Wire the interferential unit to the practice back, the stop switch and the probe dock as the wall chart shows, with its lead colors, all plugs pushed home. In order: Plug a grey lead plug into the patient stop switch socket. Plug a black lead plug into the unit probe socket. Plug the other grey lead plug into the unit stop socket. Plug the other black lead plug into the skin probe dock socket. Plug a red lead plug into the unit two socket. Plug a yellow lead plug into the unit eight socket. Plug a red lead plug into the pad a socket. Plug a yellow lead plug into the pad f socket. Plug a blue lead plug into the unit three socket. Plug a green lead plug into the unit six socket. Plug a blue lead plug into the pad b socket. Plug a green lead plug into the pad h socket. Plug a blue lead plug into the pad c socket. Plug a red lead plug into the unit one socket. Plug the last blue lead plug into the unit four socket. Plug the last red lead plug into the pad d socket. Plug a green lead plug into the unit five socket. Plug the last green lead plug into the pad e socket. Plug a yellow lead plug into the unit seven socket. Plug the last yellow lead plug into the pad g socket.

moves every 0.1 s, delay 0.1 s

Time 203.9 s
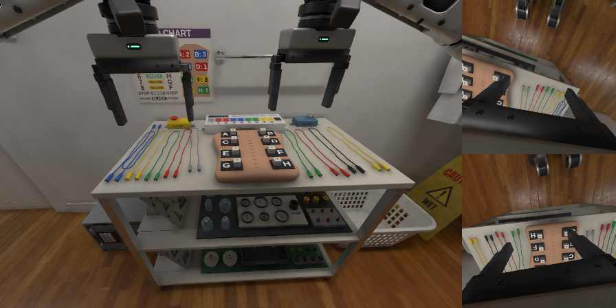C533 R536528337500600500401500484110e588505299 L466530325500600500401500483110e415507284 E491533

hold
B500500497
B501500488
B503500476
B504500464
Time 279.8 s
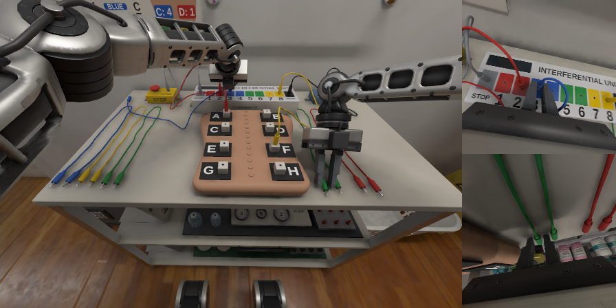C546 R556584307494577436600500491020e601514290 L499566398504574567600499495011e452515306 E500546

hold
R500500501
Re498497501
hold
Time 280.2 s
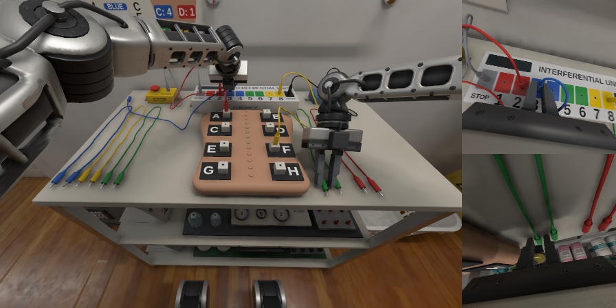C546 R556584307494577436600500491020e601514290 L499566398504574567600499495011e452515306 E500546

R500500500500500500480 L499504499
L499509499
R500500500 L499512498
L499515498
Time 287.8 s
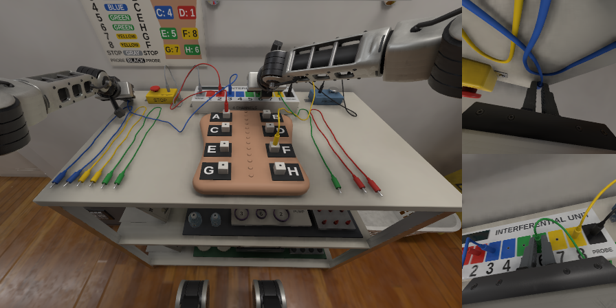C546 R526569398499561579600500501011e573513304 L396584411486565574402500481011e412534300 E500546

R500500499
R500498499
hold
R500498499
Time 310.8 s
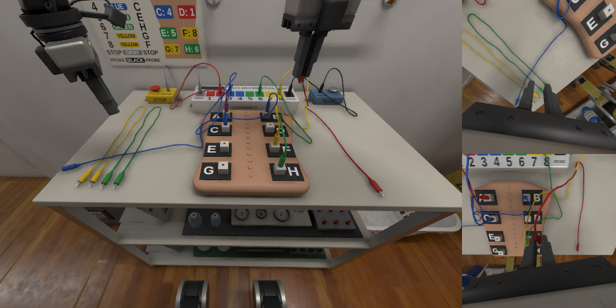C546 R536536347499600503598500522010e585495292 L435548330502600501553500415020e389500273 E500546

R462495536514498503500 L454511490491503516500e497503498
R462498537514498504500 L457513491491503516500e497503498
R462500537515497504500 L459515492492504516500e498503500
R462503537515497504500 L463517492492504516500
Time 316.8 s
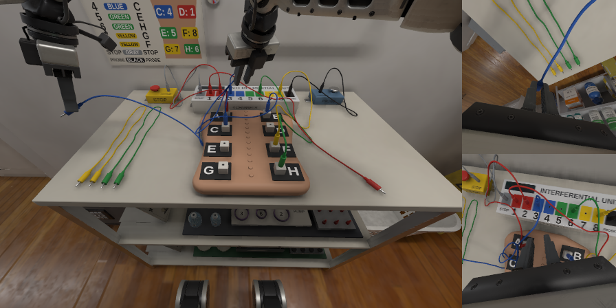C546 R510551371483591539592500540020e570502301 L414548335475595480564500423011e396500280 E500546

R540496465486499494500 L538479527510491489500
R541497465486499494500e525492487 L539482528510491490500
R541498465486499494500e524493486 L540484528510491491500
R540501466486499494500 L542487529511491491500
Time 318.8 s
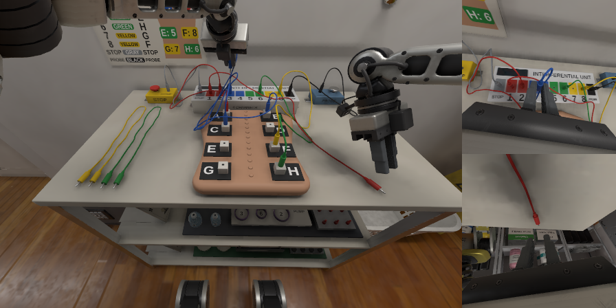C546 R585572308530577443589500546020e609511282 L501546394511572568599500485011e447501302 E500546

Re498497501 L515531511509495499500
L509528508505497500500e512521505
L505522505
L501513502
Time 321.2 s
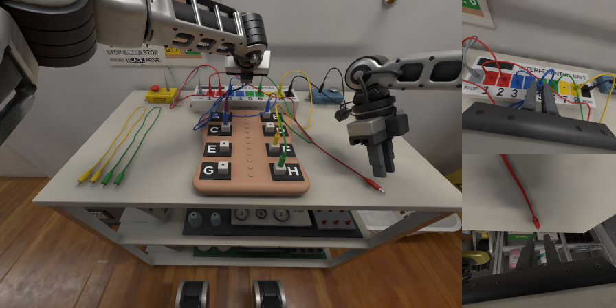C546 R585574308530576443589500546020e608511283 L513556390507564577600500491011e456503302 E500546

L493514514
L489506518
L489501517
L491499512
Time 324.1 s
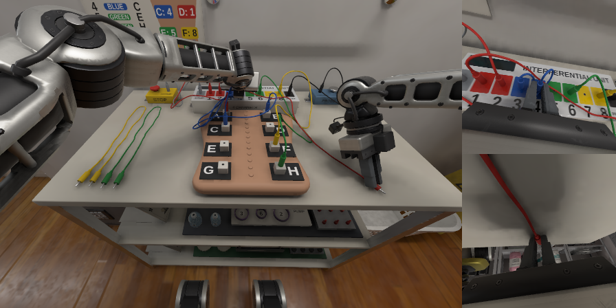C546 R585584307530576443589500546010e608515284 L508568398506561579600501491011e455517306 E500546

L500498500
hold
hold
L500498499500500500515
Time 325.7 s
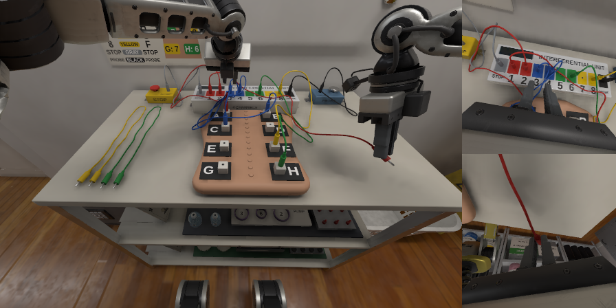C546 R578562312521591465586500551010e612506275 L498554382504581559600501492020e442503303 E500546

R477477518514497509500 L467490463481499501500
R476479518514497509500 L465493462481499501500
R474481519515497510500 L465496461482499501500
R473484520515496510500 L464497461483499501500
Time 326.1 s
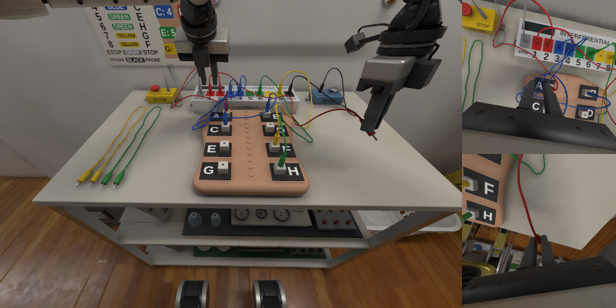C546 R568551320509599487583500555010e612502274 L484549366502594535600500493020e429499299 E500546

R473487521514496510500 L464499461483499501500
R473490521513497510500 L463502461482499501500e473499488
R473492521514497511500 L463504462482499501500
R473494521514496511500e500500501 L463506462482499501500
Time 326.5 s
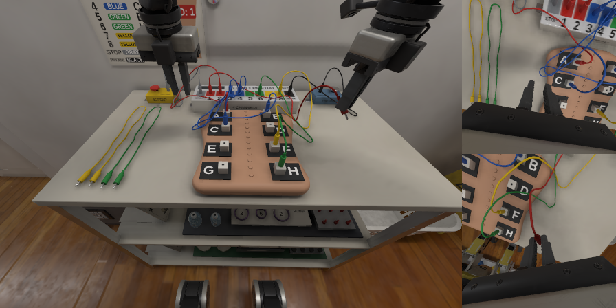C546 R556545329494599509580500560010e611501274 L468548349500599510600500495020e415498293 E500546

R474497520514496511500 L463508462482499501500
R474500519513497511500 L464510464482499501500
R476503518513497512500 L466513465481499501500
R478505517513496512500 L468516468481499501500
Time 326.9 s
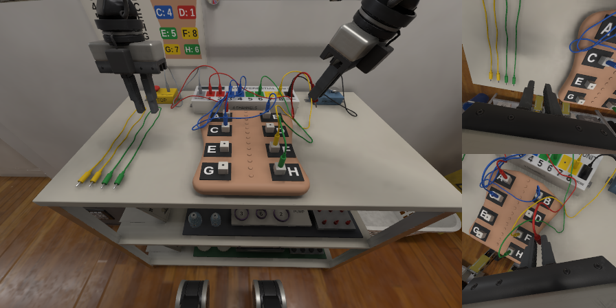C546 R544543338477593528577500564010e611503276 L452552332499599484600500496020e403501288 E500546

R480508516513497512500 L471518471482499501500
R482511515513497512500 L474520474482499501500
R484513512513497512500 L477522477482499500500
R487516510512497511500 L482523482482499500500
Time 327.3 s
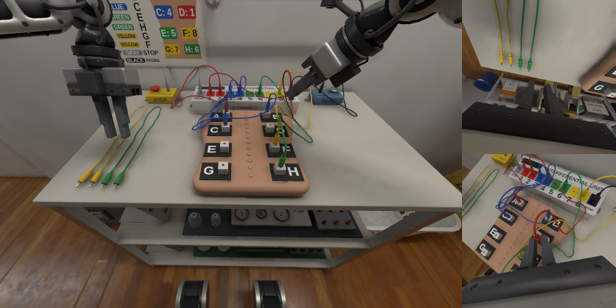C546 R535547345459580544573500568010e613509276 L439560319499591458600500497020e396507285 E500546

R490520508511497511500 L486524486483499501500
R493522505508497508500 L491524491487500501500
R496521503 L495522495493500500500
R497516502501500501500e499502502 L498516498e501504502
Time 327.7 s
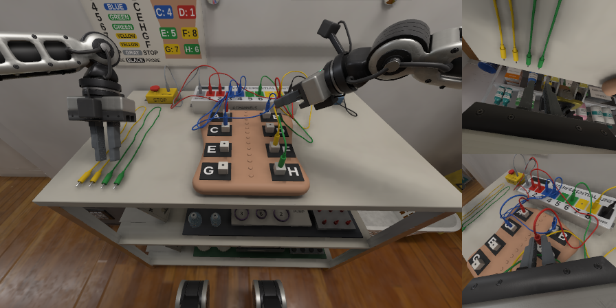C546 R530555349445565553570500572010e616517275 L432570312499578437600500498020e395515287 E500546

L499507499
L500501500
hold
hold
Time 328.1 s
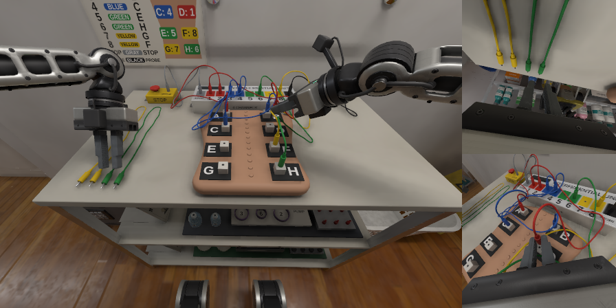C546 R529559349445564554570500572010e616517275 L432574312499577436600500499020e395516287 E500546

R499505497499500500500 L500507500
R497509495498500500500 L500514499
R498510496 L500518499
R499508499 L499519500
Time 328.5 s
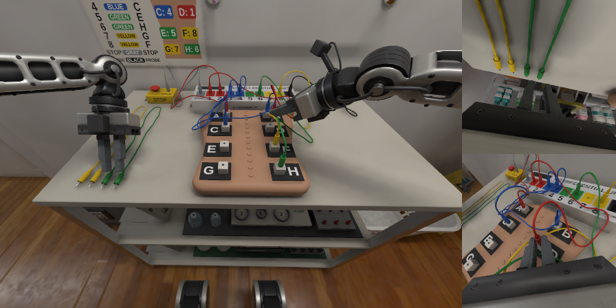C546 R528561348445565553570501572010e616518275 L432578312499577436600500499020e396517288 E500546

R500506500 L499516500
R500506500 L500511500
R500506500
R500506500 L500502500
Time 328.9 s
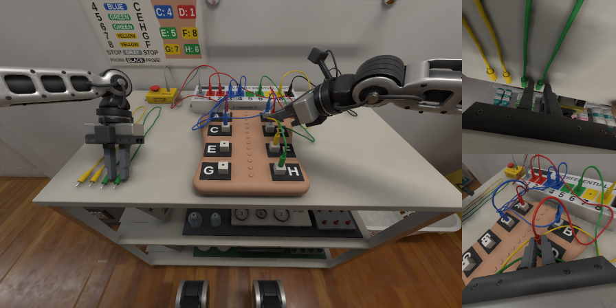C546 R528564348445564553570501572010e616519276 L432584312499577436600500499020e396520289 E500546

R501506500
hold
L500500500
hold
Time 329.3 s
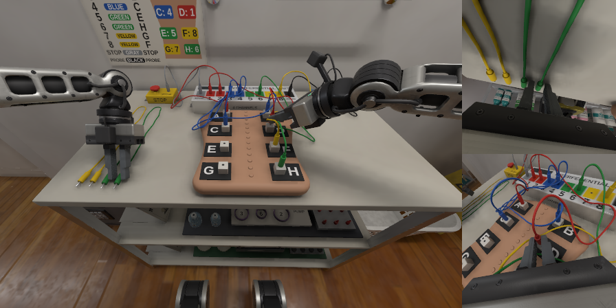C546 R528565348444564553570501572011e616520276 L432584312499577436600500499020e396520289 E500546

R501502500 L500500500500500500480
R501506499
R502510499
R502513499
R502514499
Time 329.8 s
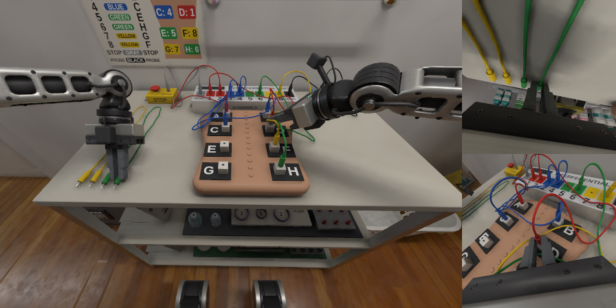C546 R528566348444563554570501572011e616520276 L432584312499577436600500499011e396520289 E500546

R502512498
hold
R502507499497500498500
R501504499
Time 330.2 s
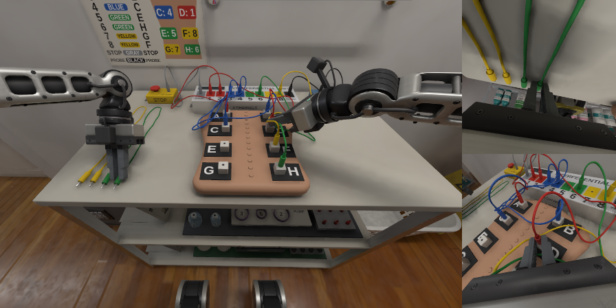C546 R528567348444562554570500572011e616521276 L432584312499577436600500499011e396520289 E500546

R501501500
R501500500
R501499500
hold
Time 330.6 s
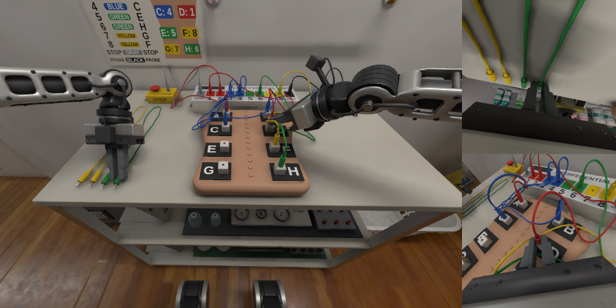C546 R528567348444564553570501572011e616520276 L432584312499577436600500499011e396520289 E500546

hold
R501499499500500500514
R501499499500500500509
hold
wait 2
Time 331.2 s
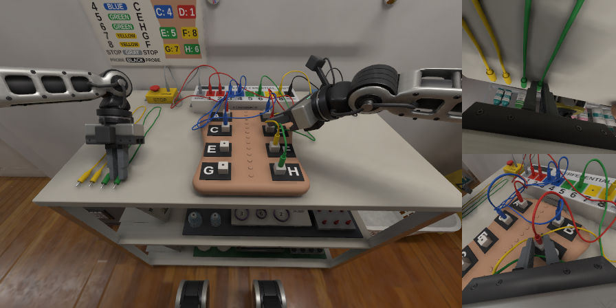C546 R528567348444564553569501572020e616520276 L432584312499577436600500499011e396520289 E500546

hold
R502495499 L500493500
R505486496 L501481501
R512476493499502499500 L505468505504500500500
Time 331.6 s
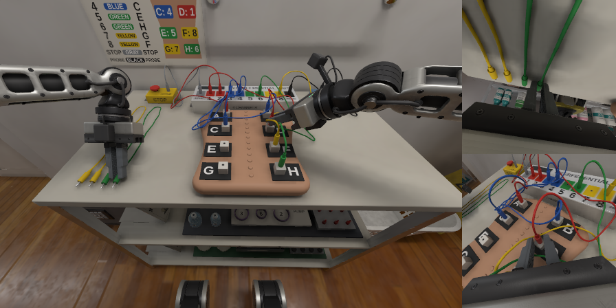C546 R529565347445565552570501572020e616520276 L432582312499577436600500499011e396520288 E500546

R519469492498505497500e508486483 L509459509509501500500
R526466492496507496500 L514457513513502500500
R531468492495509496500 L518458518515502500500e507474497
R536472494495510495500 L523460522516501500500e512474500
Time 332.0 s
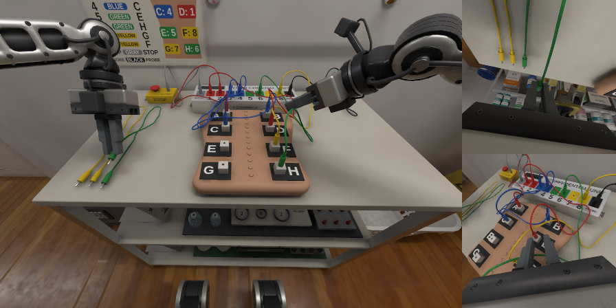C546 R539551344452569554575501566020e620515269 L436564317498586449600500497011e396512286 E500546

R540475495494510495500 L526464526516501499500e516478504
R542479497494509496500 L529469529516502499500
R544482499495509496500 L532472531516502499500
R546486499495509496500 L534475533516501499500
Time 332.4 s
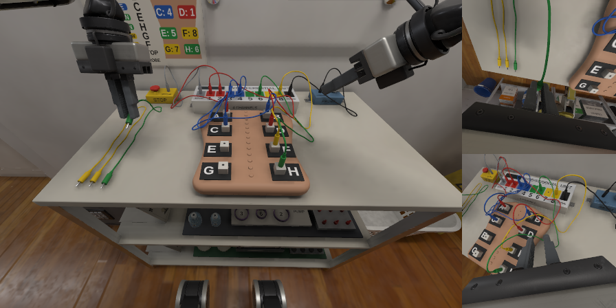C546 R556541342465576554584501554020e623514260 L449549329498596471600500495011e403502288 E500546

R546488500495508497500 L534478535515501499500
R545490501495507497500 L535481536515501499500
R543492501496507498500 L536484536516501499500
R536494501497506498500 L537487537516502499500
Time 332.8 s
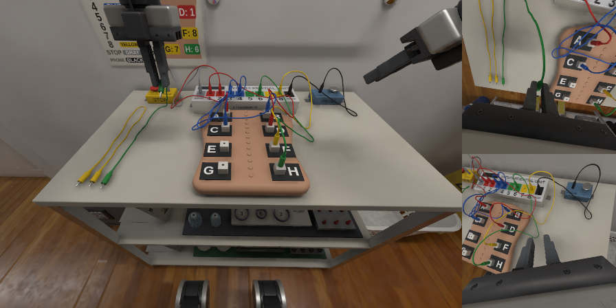C546 R576536342474581552590501544020e625515255 L464539344499600494600500493011e416496293 E500546

R527496501497504498500 L538490538515502499500
R517498501 L538494539515501498500
L538496539516501498500
R501500500500501500500 L538498539516502498500
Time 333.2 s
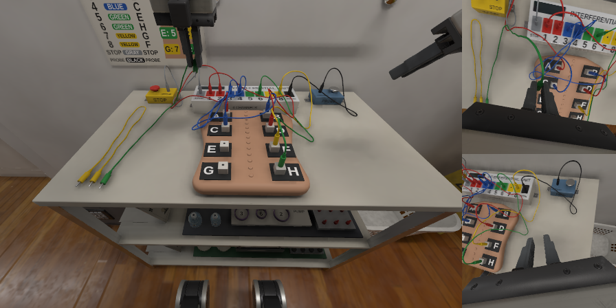C546 R587534342478583551592500539020e626516253 L481535361501599517600500491011e432495297 E500546

L538502540517502498500
L538506540517501498500
L538509539518501498500
L536513538519502498500
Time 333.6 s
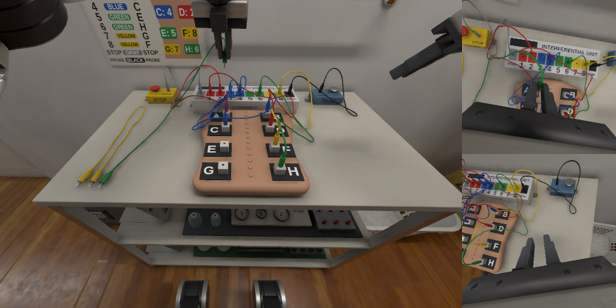C546 R587534342479584551592500538020e626516253 L498536378505591540599500489011e449498300 E500546

L533516536519502498500
L529520532518502498500
L525525528518502497500
L520530524517502497500
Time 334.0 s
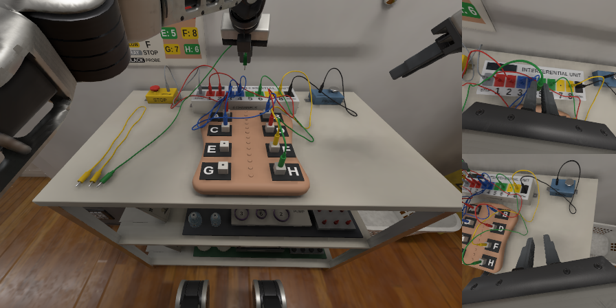C546 R587534342479583551592500538020e626516253 L512543393509577563599500486011e462507302 E500546

L515534519514501498500
L509534514509501499500
L503530508
L500520504501500500500
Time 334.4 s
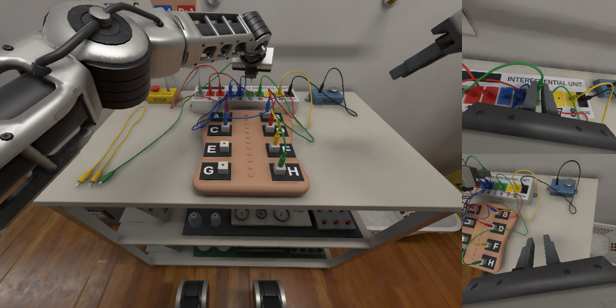C546 R587534342479583551592500538020e626516253 L518557400512564576599500484011e465516303 E500546

hold
L500502500
hold
hold
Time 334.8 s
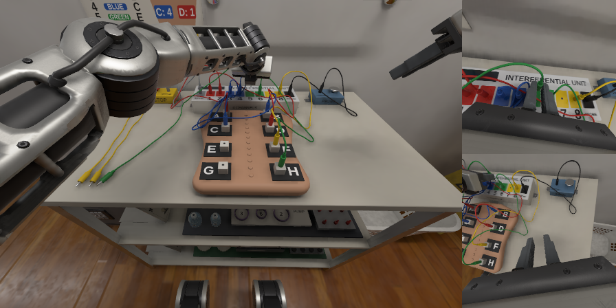C546 R587534342479583551592500538020e626516253 L518560401512564576599500485011e466519304 E500546

hold
hold
L499504499
L499509498
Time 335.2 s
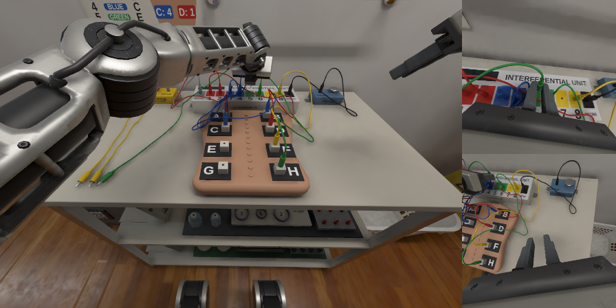C546 R587534342479583551592500538020e626516253 L518561401512564576599500485011e466519304 E500546

L500510496
L500508494
L500504492
L500502490
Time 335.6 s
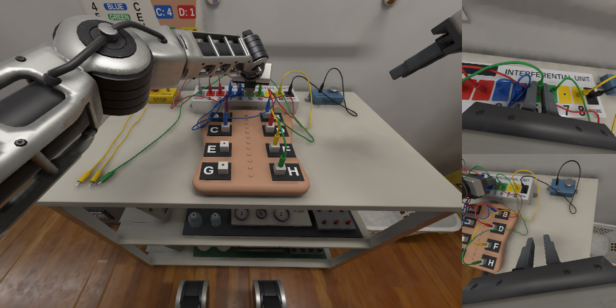C546 R587534342479583551592500538020e626516253 L518565399512564576599500485011e464519304 E500546

L500501489
L500500489
L499500491
L499500493
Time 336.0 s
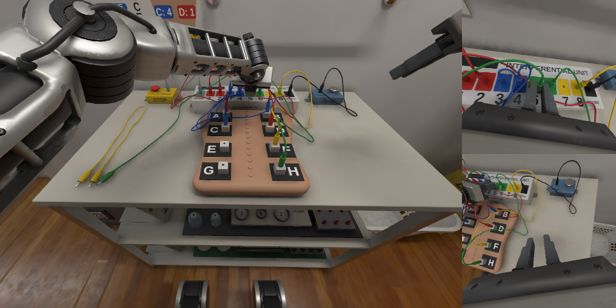C546 R587534342479583551592500538020e626516253 L518565394512564576599500485011e461515304 E500546

L500500497
L499499502
L498499507
L497498511
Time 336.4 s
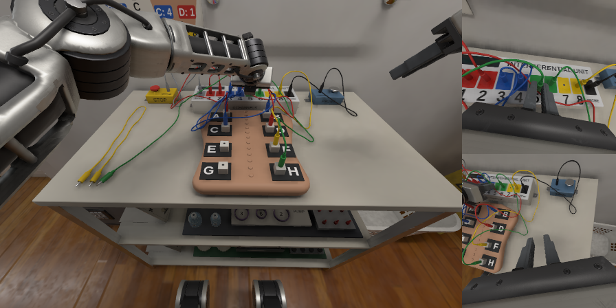C546 R587534342479583551592500538020e626516253 L518565394512564576599500485011e459513304 E500546

L497497511
L497496509
L498497505501500500500
L499500502
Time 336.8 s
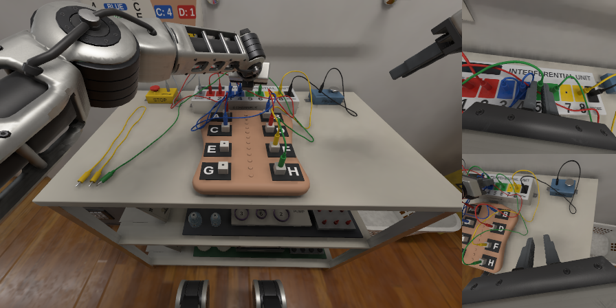C546 R587534342479583551592500538020e626516253 L516563398512564576599500485011e461516304 E500546

hold
hold
R494506508499501501495
R488512517498502503500e494492513
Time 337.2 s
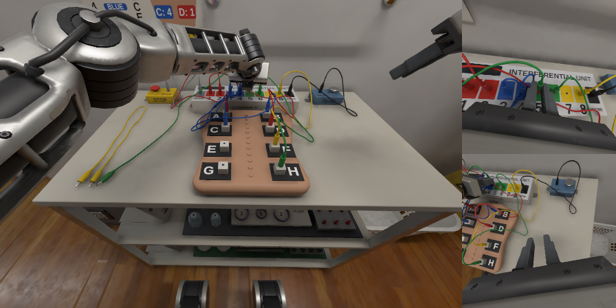C546 R587534342478583551592501538018e626516253 L516563398512564576599500485011e461516305 E500546

R483518524497502505500
R480520527496503506500
R478524529495504506500
R477524530496504507500 L500500500
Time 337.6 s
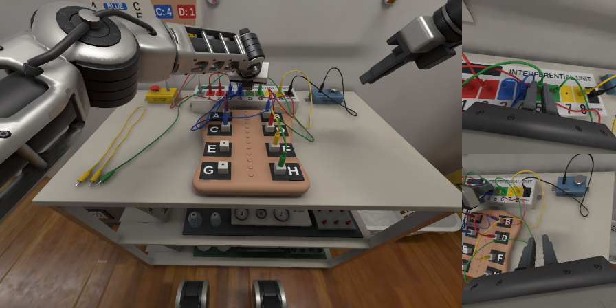C546 R579542353474585547594510534015e622513262 L516563398512564576599501485011e461516304 E500546

R477524529495504508500
R477525527495505509500
R477526526494506509500
R478527526493506510500
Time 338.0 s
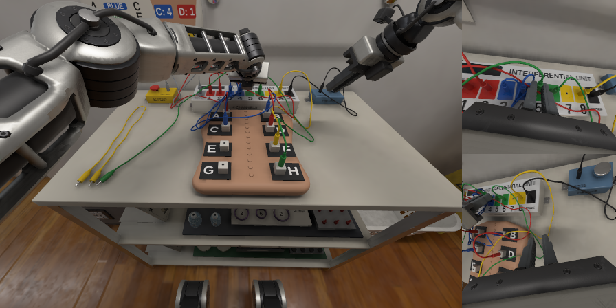C546 R568554366467585541594524526015e615513275 L516563398512564576599500485011e461516304 E500546

R477528524493506512500
R477529522493506512500
R479530520496504507500
R482529518499502502500
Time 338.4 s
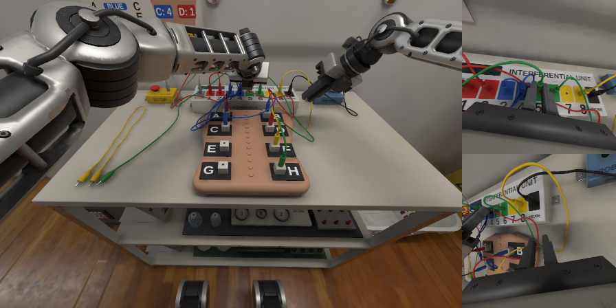C546 R558567376456583535590542514015e606519287 L516563398512564576599500485011e461516304 E500546

R486524513e485509514
R491517508e490506509
R496508504e495501504
hold
